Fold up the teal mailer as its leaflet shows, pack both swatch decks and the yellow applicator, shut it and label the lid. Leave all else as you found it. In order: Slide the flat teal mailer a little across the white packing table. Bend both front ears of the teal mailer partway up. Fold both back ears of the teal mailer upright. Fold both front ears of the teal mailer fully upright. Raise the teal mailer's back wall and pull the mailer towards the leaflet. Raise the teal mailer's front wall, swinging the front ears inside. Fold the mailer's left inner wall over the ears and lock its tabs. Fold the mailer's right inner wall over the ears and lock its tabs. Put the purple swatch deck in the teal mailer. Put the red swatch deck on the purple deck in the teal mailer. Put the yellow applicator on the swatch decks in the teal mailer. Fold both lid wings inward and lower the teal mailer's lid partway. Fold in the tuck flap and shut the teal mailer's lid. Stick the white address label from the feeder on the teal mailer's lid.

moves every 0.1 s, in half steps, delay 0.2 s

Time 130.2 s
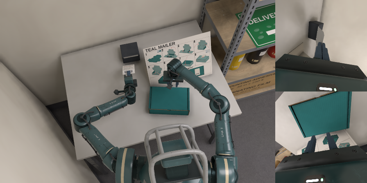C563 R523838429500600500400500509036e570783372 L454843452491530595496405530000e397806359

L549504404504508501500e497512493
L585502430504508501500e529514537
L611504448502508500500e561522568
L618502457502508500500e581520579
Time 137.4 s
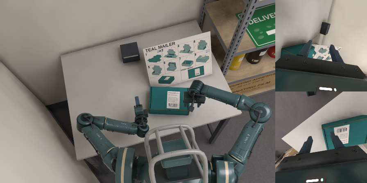C563 R547839396500600500400500509060e609773356 L468847410484534593494406534059e404811365

hold
hold
hold
hold
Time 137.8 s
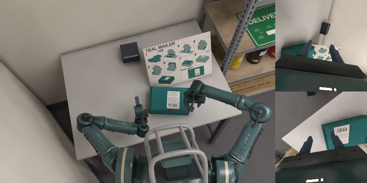C563 R547839396500600500400500509060e609773356 L468847410484534593494406534059e404811365

hold
hold
hold
hold
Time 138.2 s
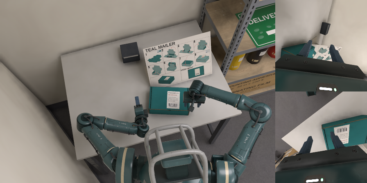C563 R547839396500600500400500509060e609773356 L468847410484534593494406534059e404811365

done
